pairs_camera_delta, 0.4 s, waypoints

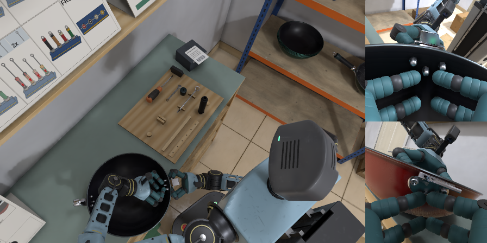R -70 251 1038, -94 1 -35, -4 -100 9, 0, tips 19 -7 110, 19 8 109, -19 6 111, -19 -7 112. L -74 263 1031, 78 18 60, 29 74 -60, 12, tips 19 14 109, 19 -14 109, -19 -14 109, -19 14 109. Base. Camera 1090, 9 -46 -88

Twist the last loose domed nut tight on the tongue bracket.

R: position x=+0 y=+0 z=+0 grip=+1 thumb thumb_x=+0 thumb_y=+4 thumb_z=-3 index index_x=+0 index_y=-7 index_z=-5 middle middle_x=+0 middle_y=-2 middle_z=-1 ring ring_x=+0 ring_y=+2 ring_z=-1 | L: position x=+0 y=-1 z=+0 rotation rx=+0.0 ry=-0.6 rz=-0.2 grip=-12 thumb thumb_x=+0 thumb_y=-8 thumb_z=+0 index index_x=+0 index_y=+8 index_z=+0 middle middle_x=+0 middle_y=+8 middle_z=+0 ring ring_x=+0 ring_y=-8 ring_z=+0 | base forward=+0 left=+0 turn_left=+0.0
